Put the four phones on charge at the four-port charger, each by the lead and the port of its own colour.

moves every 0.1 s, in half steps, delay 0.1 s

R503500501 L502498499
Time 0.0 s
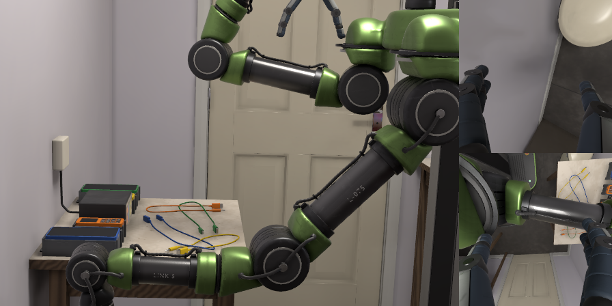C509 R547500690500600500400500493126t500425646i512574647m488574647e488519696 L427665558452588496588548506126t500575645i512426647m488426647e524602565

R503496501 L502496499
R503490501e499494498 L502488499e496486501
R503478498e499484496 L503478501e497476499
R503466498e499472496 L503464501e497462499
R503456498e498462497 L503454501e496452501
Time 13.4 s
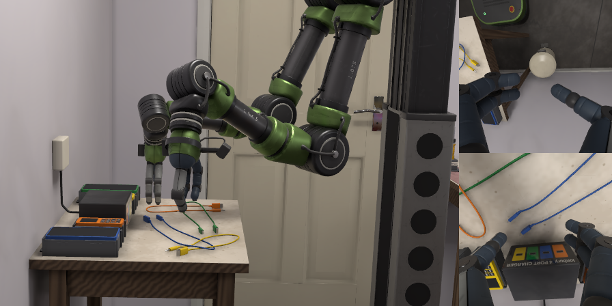C509 R452610715500600500502500400085t500448646i512551647m488551647e530556735 L480584583503598518485518403039t500529629i512472630m488472630e548562630

R499502506501500502500t500507500i500494500m500494500
R495508506501500504500t500512493i500489494m500489494
R488516511503500508500t500512491i500489492m500489492
R484520515504498509500t500513485i500487485m500487485
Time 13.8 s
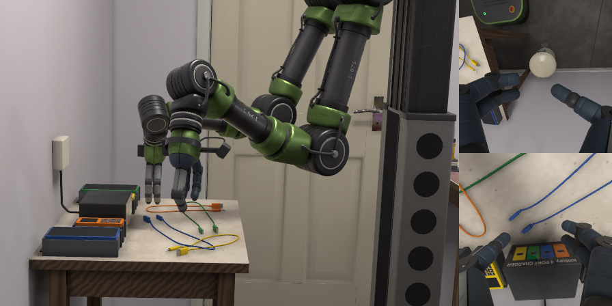C509 R451611715499600501502501400068t500457642i512542644m488542644e530556735 L480584583503598517485518403039t500529629i512472630m488472630e548562630

R483524518506498511500t500511489i500489488m500489488
R482524519505498514500t500503500i500498500m500498500
R482526519505500514500t500511495i500493498m500493498
R480526517505500514500t500502498i500497498m500497498
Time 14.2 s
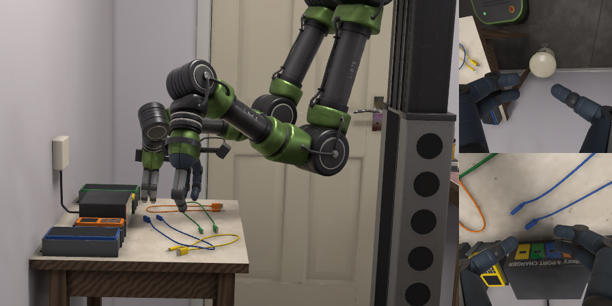C509 R448615718492600504503504400048t500468633i512532635m488532635e530557736 L480584583503598517485518403039t500529629i512472630m488472630e548562630

R480526517505500514500t500500497i500499496m500499496
R479524518505498514500t500498500i500500498m500500498
R480526517506498511500
R482526516506498511500
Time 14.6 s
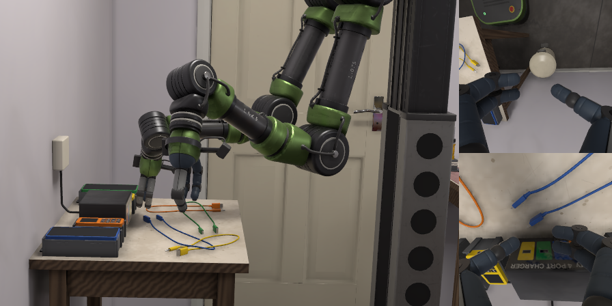C509 R444619721485599507503507400041t500471630i512529631m488529631e531557736 L480584583503598517485518403039t500529629i512472630m488472630e548562630

R485526514504500509500
R490526513503500508500
R493526508502500506500
R499526506
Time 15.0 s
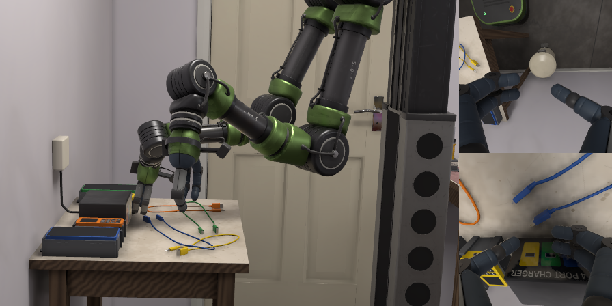C509 R441624723480598509503510401040t500471630i512529631m488529631e530556736 L480584583503598517485518403039t500529629i512472630m488472630e548562630

R502526503
R505522504
R509516506
R515506506
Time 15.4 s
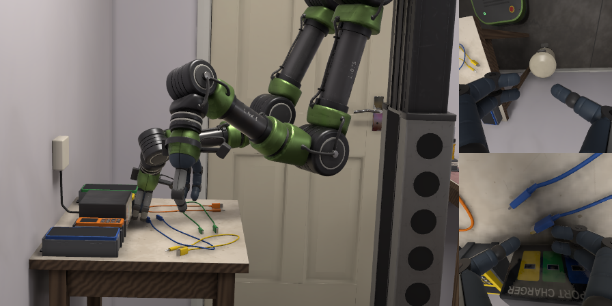C509 R441629724479597510503511401040t500471630i512529631m488529631e530556736 L480584583503598517485518403039t500529629i512472630m488472630e548562630

R520502510
R523498511
R522498513
R519498516
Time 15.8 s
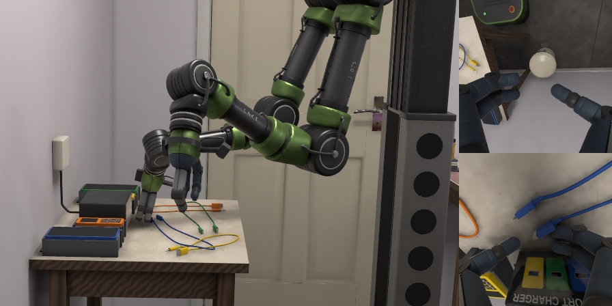C509 R444629725479597510503510401040t500471630i512529631m488529631e532558737 L480584583503598517485518403039t500529629i512472630m488472630e548562630

R516500518
R513498518
R510488513
R508474507t500505500i500496500m500496500
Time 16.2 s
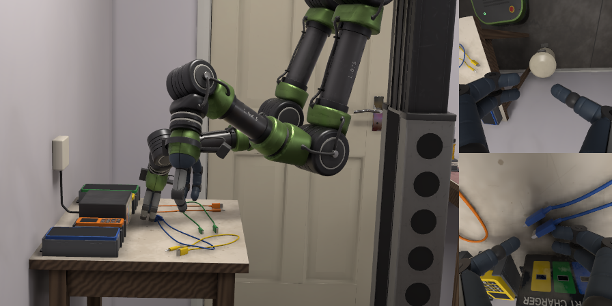C509 R446629728479597510503510401040t500471630i512529631m488529631e536559739 L480584583503598517485518403039t500529629i512472630m488472630e548562630

R506458498499498496500t500512500i500488500m500488500
R507450490499496488500t500512500i500488500m500488500
R508442484499492478500t500503498i500498499m500498499
R508442481497490472500t500511493i500492496m500492496
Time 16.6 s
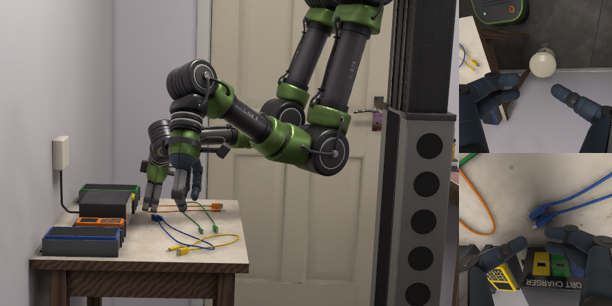C509 R447622727483598509505510401020t500482630i512519631m488519631e537560740 L480584583503598517485518403039t500529629i512472630m488472630e548562630

R508448484497490472500t500503499i500498499m500498499
R509460488498494477500t500511495i500491497m500491497
R505474494499496486500t500514492i500488495m500488495
Rt500499502i500500501m500500501
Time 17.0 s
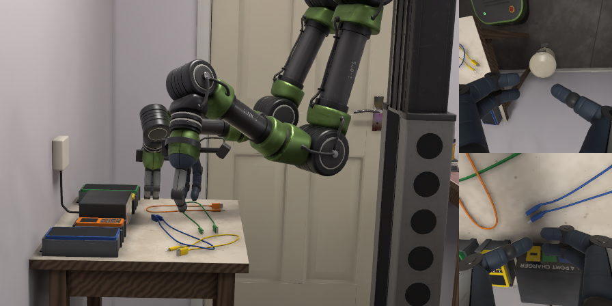C509 R449614724497600507511507401006t500490625i512513628m488513628e532558738 L480584583503598517485518403039t500529629i512472630m488472630e548562630

R503496500t500491506i500504503m500504503
Rt500489507i500506504m500506504
hold
Ri500501501m500501501
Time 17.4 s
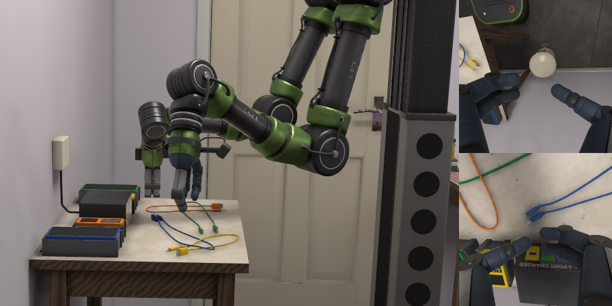C509 R449614724499600507512507401011t500485629i512514630m488514630e531557737 L480584583503598517485518403039t500529629i512472630m488472630e548562630

hold
hold
R502498503
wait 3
R507506502500498500500t500495500i500504500m500505500
R512512503497494500500t500487500i500513500m500513500
R519524506497490500500t500484500i500516500m500516500
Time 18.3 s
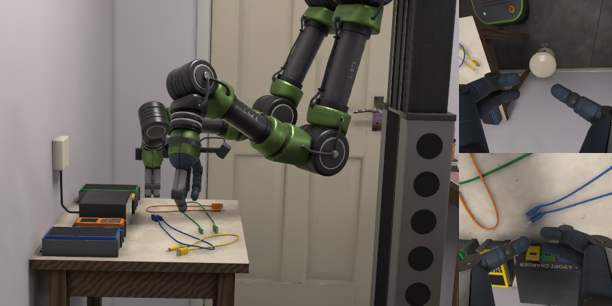C509 R449614724499600507512507401014t500484629i512515630m488515630e531557737 L480584583503598517485518403039t500529629i512472630m488472630e548562630

R525532507497486500500
R529538509497484500500
R528538507497484500500
R528540507497484500500
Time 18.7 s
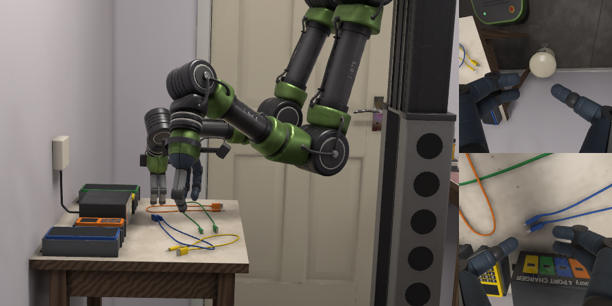C509 R452619725499600506519506402045t500468629i512530631m488530631e536559739 L480584583503598517485518403039t500529629i512472630m488472630e548562630

R524540505497486500500
R518536504497490500500
R512530503497494500500
R507528502
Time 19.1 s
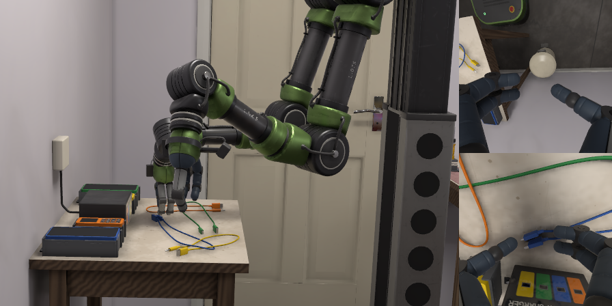C509 R456626725499600504527504404046t500468629i512531631m488531631e540561741 L480584583503598517485518403039t500529629i512472630m488472630e548562630

R505526504
R506520508
R508512514
R511504522
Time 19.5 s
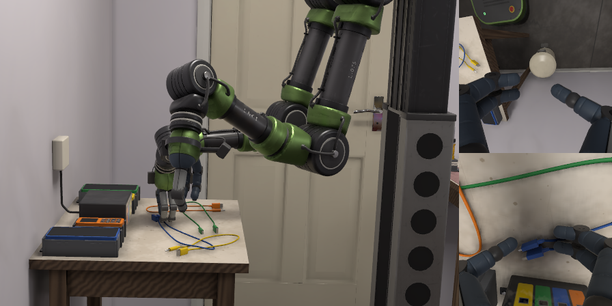C509 R457630726499600503529503404046t500468629i512531631m488531631e541561742 L480584583503598517485518403039t500529629i512472630m488472630e548562630

R511500524
R515500526
R519500526
R526500525
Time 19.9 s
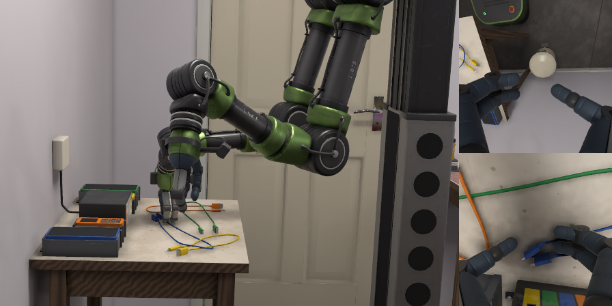C509 R459631729499600503528503404046t500468629i512531631m488531631e543562743 L480584583503598517485518403039t500529629i512472630m488472630e548562630

R531498522
R534498522
R532494519
R520482513
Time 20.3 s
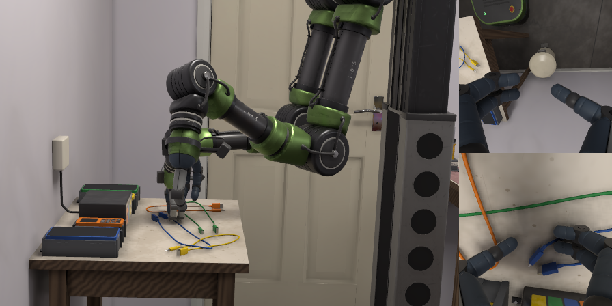C509 R463631733499600503528503404046t500468629i512531631m488531630e549564746 L480584583503598517485518403039t500529629i512472630m488472630e548562630

R506462508
R494442512
R489430518
R488434521
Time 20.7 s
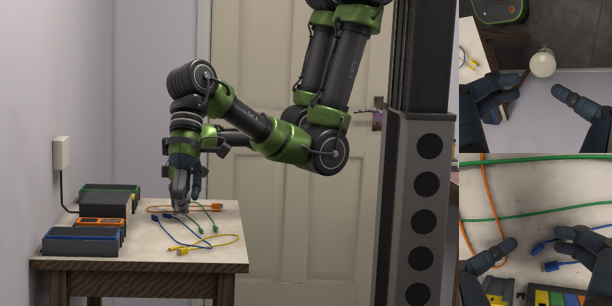C509 R465626735499600503528503404046t500468629i512531631m488531630e551564747 L480584583503598517485518403039t500529629i512472630m488472630e548562630

R492446519
R497468512
hold
hold
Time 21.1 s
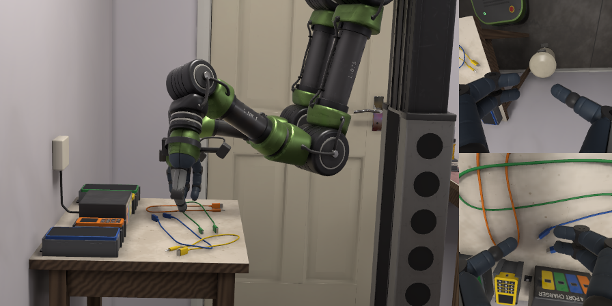C509 R463616738499600503528503404046t500468629i512531631m488531630e551564748 L480584583503598517485518403039t500529629i512472630m488472630e548562630

R501498502
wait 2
R504490519t500508500i500492500m500492500 L498502524498504501500t500492500i500508500m500508500
R508480541497502500500t500503499i500498499m500498499 L493508550497508500500t500488500i500512500m500512500
R514464579493502498500t500511495i500492497m500492497 L485518594496516501500t500488500i500512500m500512500
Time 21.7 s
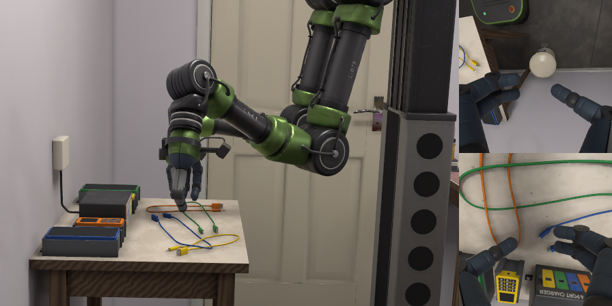C509 R463615739499600503528503404044t500469629i512530631m488530630e551564748 L480584584503598517485518403037t500528629i512474630m488474630e548563631

R521450612490504497500t500505500i500495500m500495500 L477524627494522502500t500497499i500502500m500502500
R525440634489504498500t500503502i500496501m500496501 L473530652492526503500t500490494i500508496m500508496
R526436643489506498500t500502503i500497502m500497502 L472532660492526503500t500497499i500502499m500502499
R526434643489506498500t500504498i500497499m500497499 L470532661492526503500t500491496i500508497m500508497
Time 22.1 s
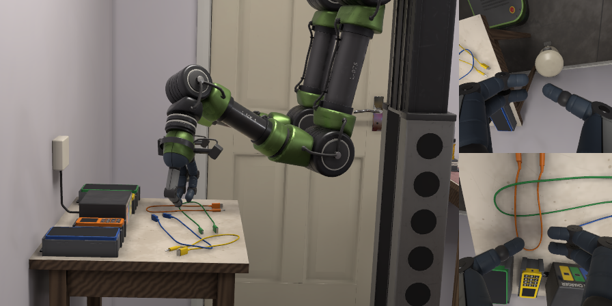C509 R466608755501600498527498404029t500477628i512523630m488523630e555565751 L476588602504599513474514405016t500517628i512484630m488484630e553564637

R526434643490506497500t500514492i500489496m500489496 L471534659494526502500t500503503i500499502m500499502
R525434641490504497500t500503499i500497499m500498499 L469534660495528504500t500498500i500502500m500502500
R523434642490504497500t500496503i500501502m500501502 L471534659495528504500t500505504i500497503m500497503
R526434643490504497500 L471532659494528505500t500503502
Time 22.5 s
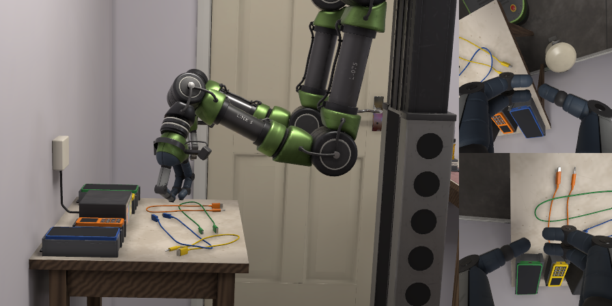C509 R470597779502600491523491403013t500486625i512516628m488516628e555565755 L470594630504600508459509409008t500513627i512487629m488487629e557565643

R525436638490506497500 L471532659494526505500i500498501m500498501
R524446617490504497500 L471532659496526505500i500499500m500499500
R517458587i500501500 L471532659496526505500
R510476550497502500500 L471534659496528505500
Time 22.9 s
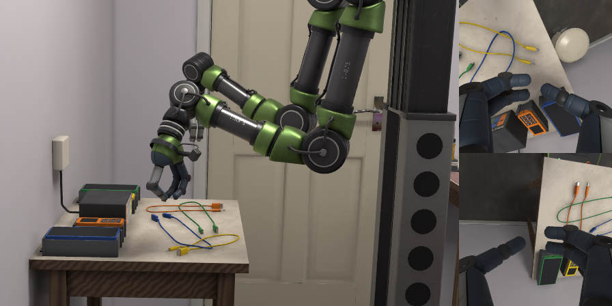C509 R474586802503599484520484403024t500478629i512520631m488520631e548563762 L465599657503600503445504417013t500515629i512486630m488486630e554564647

R505488521 L471534659496528505500
L471534659496528505500
L471532656498526507500
L471532656496526508500
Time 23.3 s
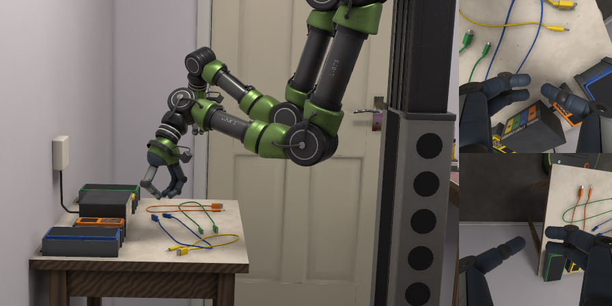C509 R475584809503598483520482404025t500478629i512520631m488520631e546563765 L460606684501600499432500427013t500516629i512486630m488486630e546562656

L472530653498526507500
L474528639498524507500
L479524620499522506500
L484516586498516504500
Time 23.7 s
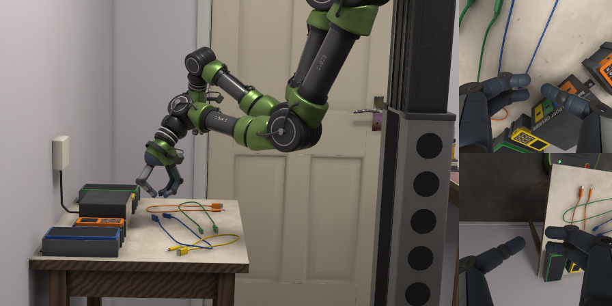C509 R475584809503598483520483403025t500478629i512520631m488520631e546563764 L454611710497600496421495438013t500516629i512485630m488485630e538556669

L492510556500510503500
L497504527
L500500510
hold
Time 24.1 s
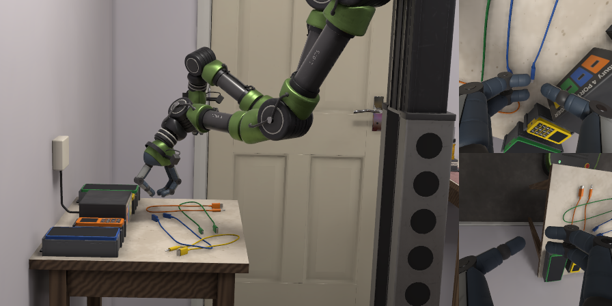C509 R475584809503598483520483403025t500478629i512520631m488520631e546563764 L452614723495600495417493444013t500516629i512485630m488485630e533552676

hold
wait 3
R502496496 L502498496
hold
hold
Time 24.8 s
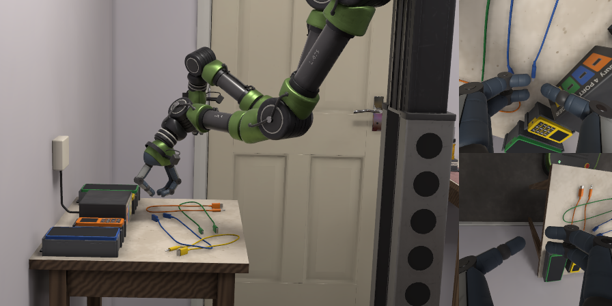C509 R475584809503598483520483403025t500478629i512520631m488520631e546563764 L452614723494600496417493445013t500516629i512485630m488485630e533552677

hold
L510522503493502510500
L515544506487502520500
L519556508487502522500
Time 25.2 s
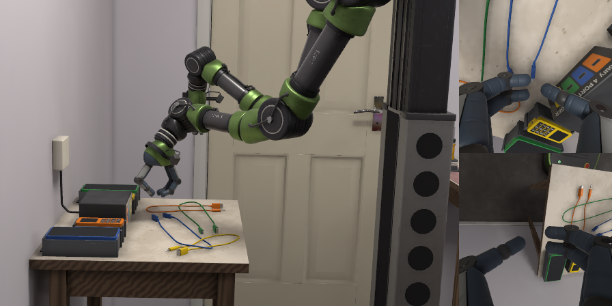C509 R475583808503598483520483403025t500478629i512520631m488520631e546563764 L452614723493600495417492445013t500516629i512485630m488485630e534552677

L515552506490500520500
L510544503494500512500
L507538500
L503530498
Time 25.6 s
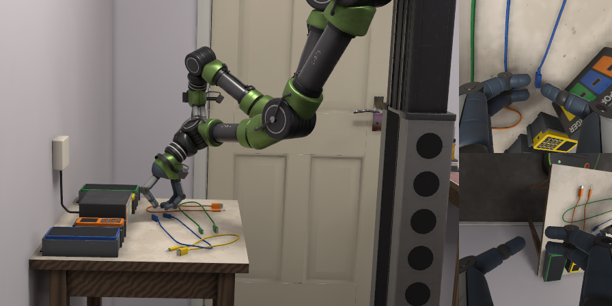C509 R475583808503598483520483403025t500478629i512520631m488520631e546563764 L454624724482598488419478446013t500516629i512485630m488485630e536552679

L502524499
hold
L502506499
L500506493
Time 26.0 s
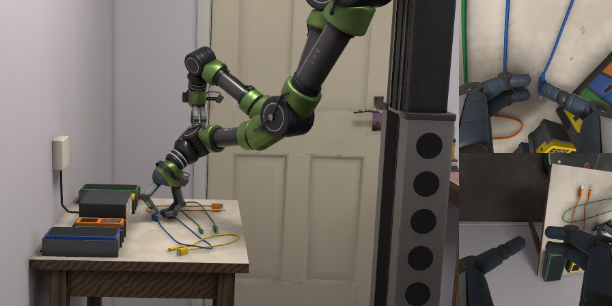C509 R475583808503598483520483403025t500478629i512520631m488520631e546563764 L454628725481598488419478446012t500516629i512485630m488486630e535551680

L494506489
L490508487m500499502
L490510487498500501500m500499502
L490512487
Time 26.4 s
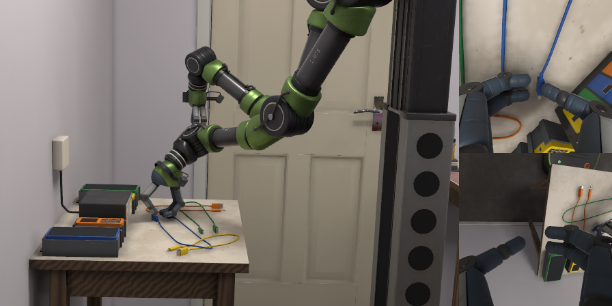C509 R475583808503598483520483403025t500478629i512520631m488520631e546563764 L453628724481598489419478446013t500516629i512485630m488486630e534551680

L490514487
L490518487m500499502
L493520490499500498500
L498516494504500489500m500496503
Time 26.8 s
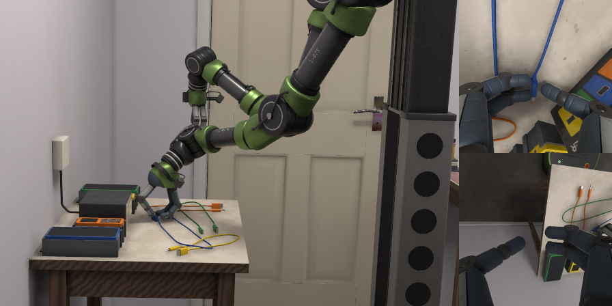C509 R475583808503598483520483403025t500478629i512520631m488520631e546563764 L451629723481598489418478446011t500516629i512485630m488489629e533550680

L502506499513500478500
L506506498520500470500m500497502
L507506500522500469500t500503501i500497501m500494502
L506504498513500480500m500493502
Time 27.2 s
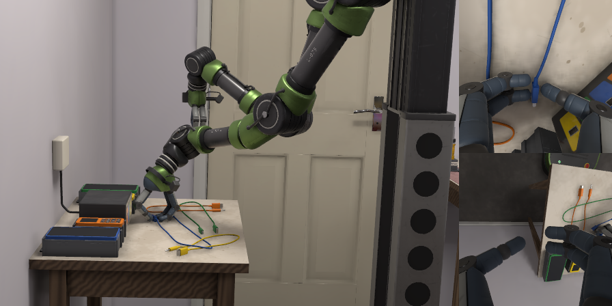C509 R475583808503598483520483403025t500478629i512520631m488520631e546563764 L451631722492600495417490445012t500516629i512486630m488487630e530549679

L502506496504500495500m500493502
Lt500502501i500499500m500495501
Lt500503501
Lt500496501i500505500m500504500
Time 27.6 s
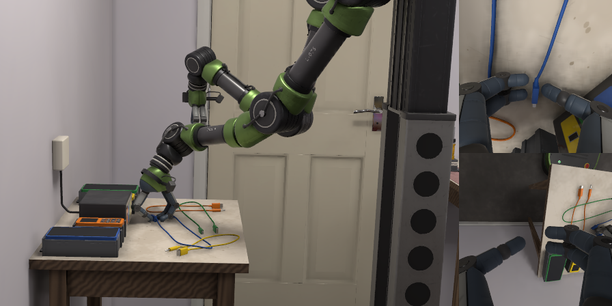C509 R475583808503598483520483403025t500478629i512520631m488520631e546563764 L451631723499600500416499445016t500516629i512483631m488482631e529548679

Lm500505500
Li500505500
Lt500497501i500504500m500505500
Lt500500501i500501500m500501500
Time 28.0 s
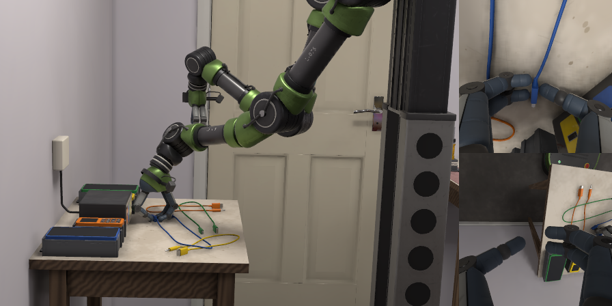C509 R475583808503598483520483403025t500478629i512520631m488520631e546563764 L451631722498600500416498445009t500513628i512487631m488486631e529548679

Lt500498499i500502499m500502499
Lt500497499i500503499m500502499
Lm500502499
L505500496
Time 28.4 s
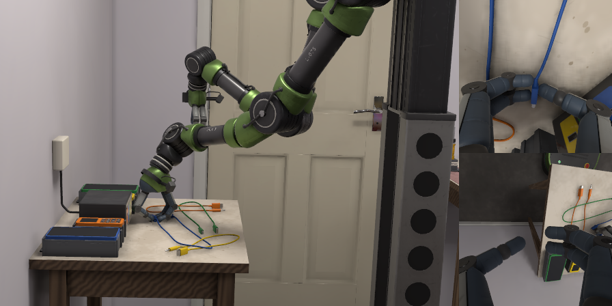C509 R475583808503598483520483403025t500478629i512520631m488520631e546563764 L451632723498600499416498445005t500511628i512490630m488488630e529548679

L505496496m500502499
L503490498i500502499
L503482498
L502472499
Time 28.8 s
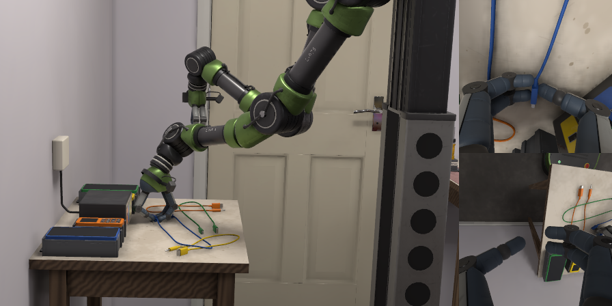C509 R475583808503598483520483403025t500478629i512520631m488520631e546563764 L451631722499600499416499445004t500511628i512490630m488489630e529549678

L503464498
L503466498
hold
L502490499
